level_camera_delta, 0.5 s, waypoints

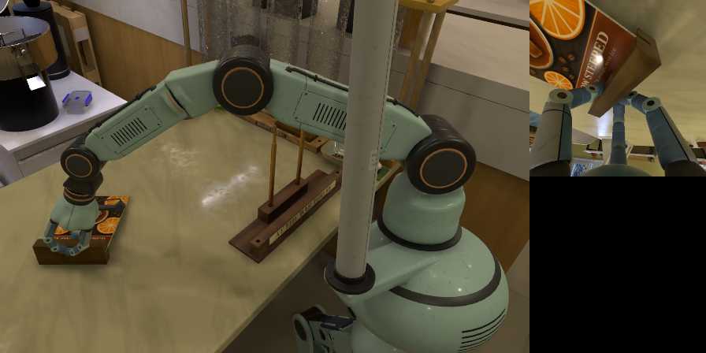R -417 695 591, -34 93 -12, 4 -11 -99, 17, tips 0 -29 146, 1 7 145, -10 8 142. Base. Camera 749, 2 63 78, 100 -3 0

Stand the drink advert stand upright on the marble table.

R524467528516507494485t500527488i479479480m518487486 B500500500
